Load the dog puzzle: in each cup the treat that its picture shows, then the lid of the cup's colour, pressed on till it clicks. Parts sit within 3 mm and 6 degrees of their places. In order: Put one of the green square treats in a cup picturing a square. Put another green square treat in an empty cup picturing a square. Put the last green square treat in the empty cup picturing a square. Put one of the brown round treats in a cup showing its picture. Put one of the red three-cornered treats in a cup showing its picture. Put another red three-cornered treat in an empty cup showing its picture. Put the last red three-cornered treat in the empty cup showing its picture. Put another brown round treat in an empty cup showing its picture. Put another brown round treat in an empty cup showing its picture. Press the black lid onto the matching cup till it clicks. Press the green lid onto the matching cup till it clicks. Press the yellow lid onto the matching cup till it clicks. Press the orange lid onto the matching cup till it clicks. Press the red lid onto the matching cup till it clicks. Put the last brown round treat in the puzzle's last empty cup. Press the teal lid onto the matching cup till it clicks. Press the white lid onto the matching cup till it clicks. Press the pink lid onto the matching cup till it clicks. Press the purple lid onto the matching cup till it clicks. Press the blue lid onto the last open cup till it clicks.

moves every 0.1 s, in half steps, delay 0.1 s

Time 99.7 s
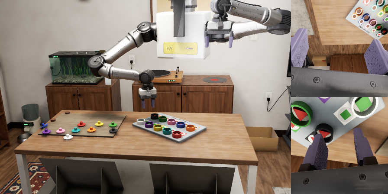C518 R491653680500600500403500474045e420592717 L582557602500600500407500536094e658533623

R396500538e449438594
R395500535
R395500535
R396500538
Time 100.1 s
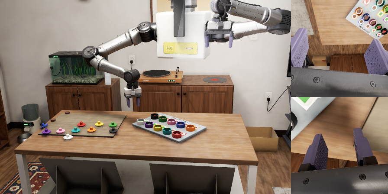C518 R472653687500600500403500474045e411579738 L582557602500600500407500536094e658533623

R396500538
R396500538
R396500538
R396500538
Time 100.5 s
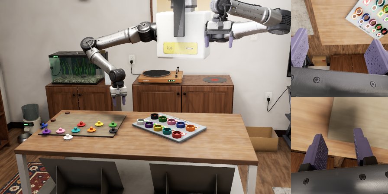C518 R450653695500600500403500474045e408568756 L582557602500600500407500536094e658533623

R394500537
R397500536
R395500535
R396500538
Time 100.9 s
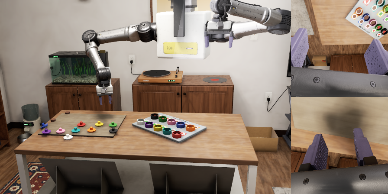C518 R429653703500600500403500474045e409559768 L582557602500600500407500536094e658533623

R396498538
R396500538
R395500535
R397500536
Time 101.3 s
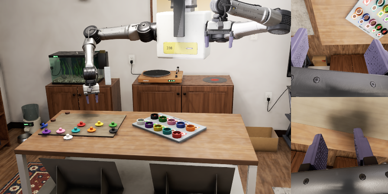C518 R404653712500600500403500474045e411555774 L582557602500600500407500536094e658533623

R396498538
R396502538
R397506536
R400514535
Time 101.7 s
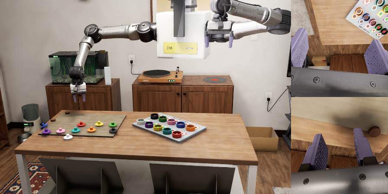C518 R385653719500600500403500475045e411554775 L582557602500600500407500536094e658533623

R412530531
R429544525
R460546514
R482538508
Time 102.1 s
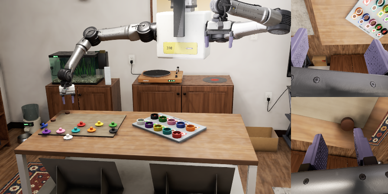C518 R368660725501600500403501475045e410560769 L582557602500600500407500536094e658533623

R495522502
hold
R500502500
hold
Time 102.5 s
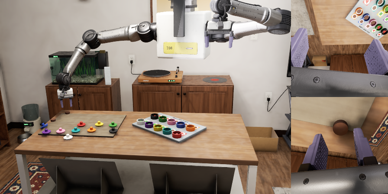C518 R367664725500600500403500474045e409562767 L582557602500600500407500536094e658533623

R500504500
R498514504
R499526508
R499540508
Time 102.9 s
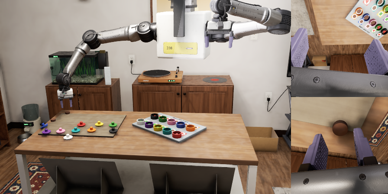C518 R366666726500600500403500474045e409564766 L582557602500600500407500536094e658533623

R497546507
R498542504
R499528502
R500514500
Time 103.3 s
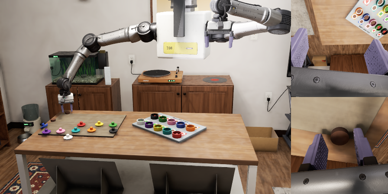C518 R366674727500600500403500474045e409569762 L582557602500600500407500536094e658533623

hold
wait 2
R500500500500500500480
hold
hold
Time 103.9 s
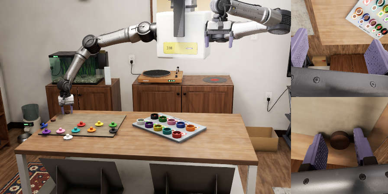C518 R366675727500600500403500474045e409569762 L582557602500600500407500536094e658533623

hold
hold
hold
hold
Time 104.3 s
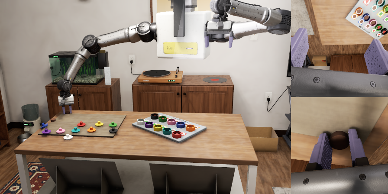C518 R366675727500600500403500474028e409569762 L582557602500600500407500536094e658533623

hold
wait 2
R502480501
R505458498
R511432494
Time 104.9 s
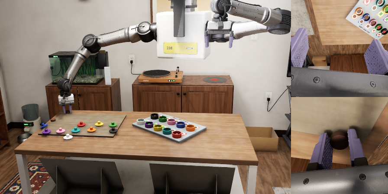C518 R367671727500600500403500474028e409566764 L582557602500600500407500536094e658533623

R527420487
R552422478
R574436467
R591460457
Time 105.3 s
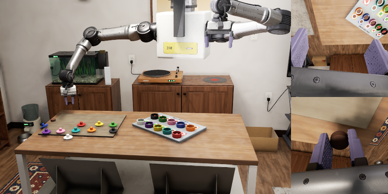C518 R376656723500600500403500474028e411555773 L582557602500600500407500536094e658533623

R600480456
R605494454
R603500453
R603502453
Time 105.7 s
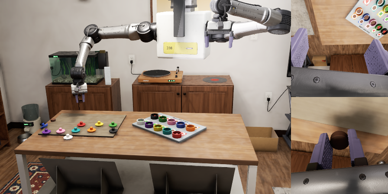C518 R397653713500600500403500474028e411554774 L582557602500600500407500536094e658533623

R602500455
R603500453
R603502453
R603502453
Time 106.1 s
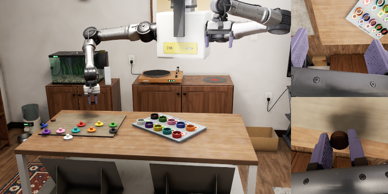C518 R419653703500600500403500474028e410559769 L582557602500600500407500536094e658533623

R602500455e494536452
R603500453e493536443
R601500453e496542436
R603500453
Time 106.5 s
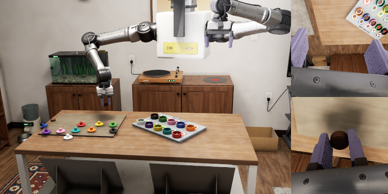C518 R440653694500600500403500474028e408568757 L582557602500600500407500536094e658533623

R603500453
R603500453
R602500455
R602500455
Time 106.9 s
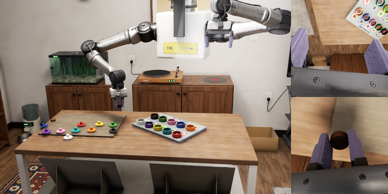C518 R464653683500600500403500474028e410579741 L582557602500600500407500536094e658533623

R605500454
R603502453
R603502453e547552400
R602500455
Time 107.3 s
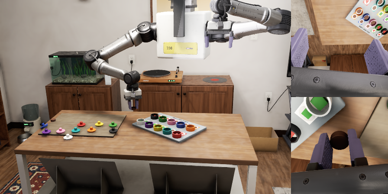C518 R483654674500600500403500474028e418592722 L582557602500600500407500536094e658533623

R602498455
R602500455
R603500453
R603500453
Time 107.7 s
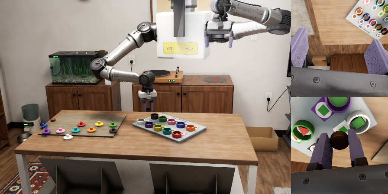C518 R505654664500600500403500474028e433601703 L582557602500600500407500536094e658533623

R601500453
R602500455e588520426
R602500455
R603500453
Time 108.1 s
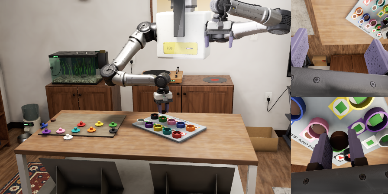C518 R529654653500600500403500474028e451606687 L582557602500600500407500536094e658533623

R600502454
R600508454
R598518456
R584536463
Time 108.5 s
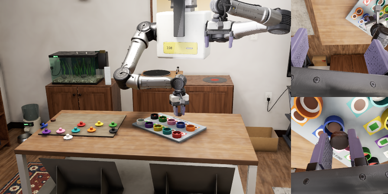C518 R547656645500600501403500474028e472609676 L582557602500600500407500536094e658533623

R566548471
R539550483
R516542493
R501526498
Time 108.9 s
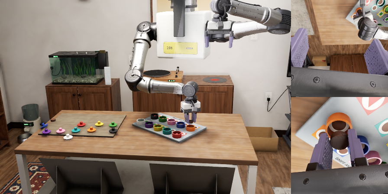C518 R557666641500600500403500475028e483611675 L582557602500600500407500536094e658533623

hold
hold
hold
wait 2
R501506503
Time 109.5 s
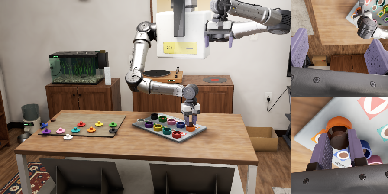C518 R557666641500600500403500474028e483612675 L582557602500600500407500536094e658533623

R500514504
R500516504
R499514502
R500508500
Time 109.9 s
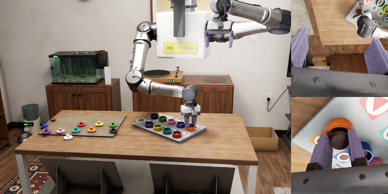C518 R556669641500600500403500474028e483613676 L582557602500600500407500536094e658533623

hold
R501500498
hold
R500500500500500500512
hold
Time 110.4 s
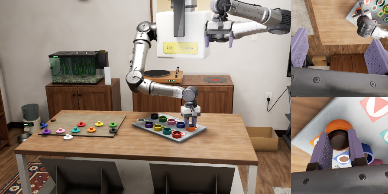C518 R557669641500600500403500474028e483613676 L582557602500600500407500536094e658533623

hold
hold
hold
hold
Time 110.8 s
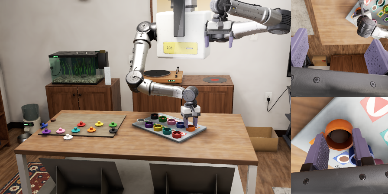C518 R557669641500600500403500474040e483613676 L582557602500600500407500536094e658533623

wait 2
R498482499
R492460499500500500493
R473440498
R452436500
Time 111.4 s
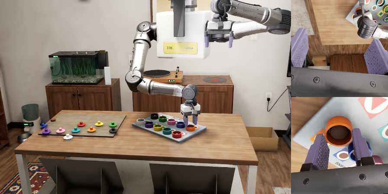C518 R555664641500600500403500474040e480610675 L582557602500600500407500536094e658533623

R426444500
R407462501
R393480502
R390492501
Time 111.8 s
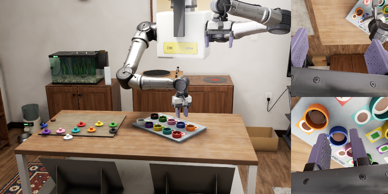C518 R536653641500600500403500474033e463606678 L582557602500600500407500536094e658533623

R390498501
R390500501
R392500501
R392500501
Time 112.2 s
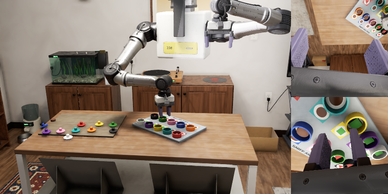C518 R513653642500600500403500474033e445601687 L582557602500600500407500536094e658533623

R390500501
R390500499
R390500501
R390500501
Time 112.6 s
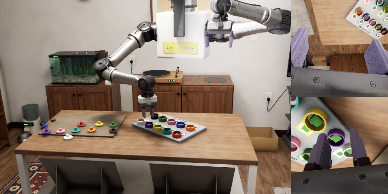C518 R490653642500600500403500474033e432595698 L582557602500600500407500536094e658533623

R392500501
R392502499
R392506501
R394512500
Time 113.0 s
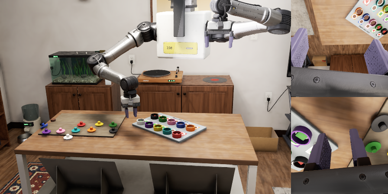C518 R468653642500600500403500474033e423590708 L582557602500600500407500536094e658533623

R405524500
R423536499
R452542502
R478536500
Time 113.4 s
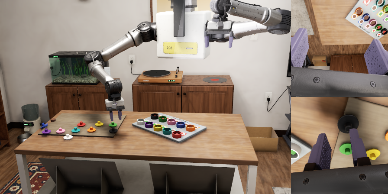C518 R451660642500600500403500474033e420589714 L582557602500600500407500536094e658533623

R496520500
hold
R500500500
hold
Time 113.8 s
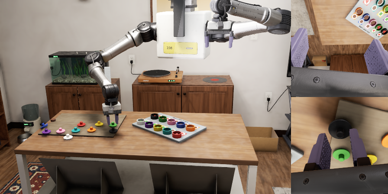C518 R451663642500600500403500474033e420590714 L582557602500600500407500536094e658533623

R500502500
R499512508
R498526516
R497542518
R498548514
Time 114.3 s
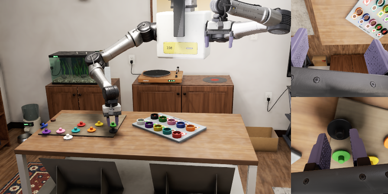C518 R450668645500600500403500474033e421592715 L582557602500600500407500536094e658533623

R499542508
R498530504
R498514499
hold
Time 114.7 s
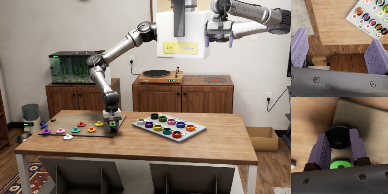C518 R450674646500600500403500474033e422595715 L582557602500600500407500536094e658533623

hold
hold
R500500500499500502475
hold
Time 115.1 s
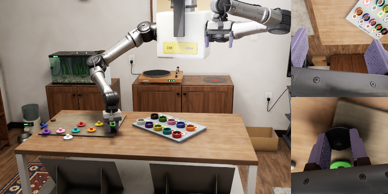C518 R450674646500600500403500474033e422595715 L582557602500600500407500536094e658533623

R502500501500500500500
hold
R500500500
hold
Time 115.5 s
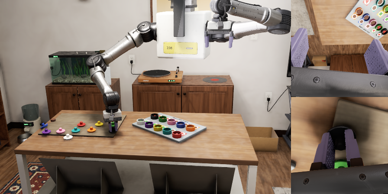C518 R450674646500600500403500474015e422595715 L582557602500600500407500536094e658533623

hold
hold
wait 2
R502480501
R505456504
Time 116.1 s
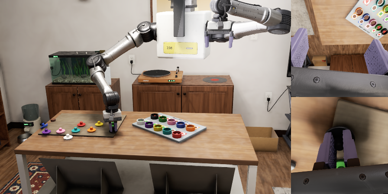C518 R450673646500600500403500474015e422594716 L582557602500600500407500536094e658533623

R514430512
R531420524e477464514
R553426539e479468515
R571444553
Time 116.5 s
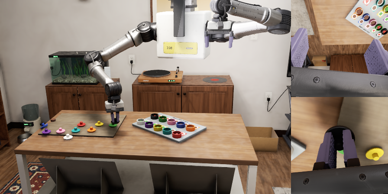C518 R458656652499600499403499474015e418588719 L582557602500600500407500536094e658533623

R586468565
R593486568
R594498571
R593500570
